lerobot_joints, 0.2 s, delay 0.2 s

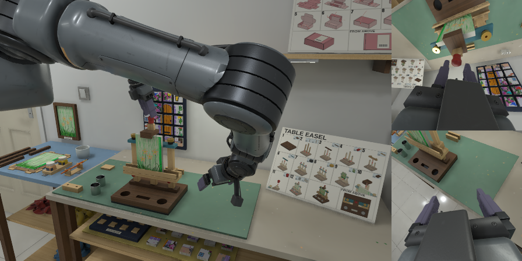R joints 60 64 -95 96 -22 16 50, 487 -238 204, 28 68 -68, 93 -38 0, 94. L joints 104 32 -108 113 -71 -13 -15, 502 127 371, 34 -2 -94, 8 100 1, 36. Torso joints 605. Base. Camera -92 -727 605, 68 68 -29, 71 -71 0
{"right_j1.pos": 59.8, "right_j2.pos": 64.5, "right_j3.pos": -95.3, "right_j4.pos": 96.2, "right_j5.pos": -22.4, "right_j6.pos": 15.7, "right_j7.pos": 49.9, "right_grip.pos": 100, "left_j1.pos": 104.0, "left_j2.pos": 31.7, "left_j3.pos": -108.4, "left_j4.pos": 113.3, "left_j5.pos": -70.9, "left_j6.pos": -12.7, "left_j7.pos": -14.6, "left_grip.pos": 38, "t1.pos": 605.3, "forward.pos": 0.0, "left.pos": 0.0, "turn_left.pos": 0.0}

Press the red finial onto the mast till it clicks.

{"right_j1.pos": 59.8, "right_j2.pos": 64.5, "right_j3.pos": -95.3, "right_j4.pos": 96.3, "right_j5.pos": -22.4, "right_j6.pos": 15.7, "right_j7.pos": 50.0, "right_grip.pos": 100, "left_j1.pos": 106.0, "left_j2.pos": 31.5, "left_j3.pos": -109.6, "left_j4.pos": 114.1, "left_j5.pos": -70.3, "left_j6.pos": -11.4, "left_j7.pos": -13.6, "left_grip.pos": 0, "t1.pos": 604.7, "forward.pos": 0.1, "left.pos": 0.1, "turn_left.pos": 0.0}
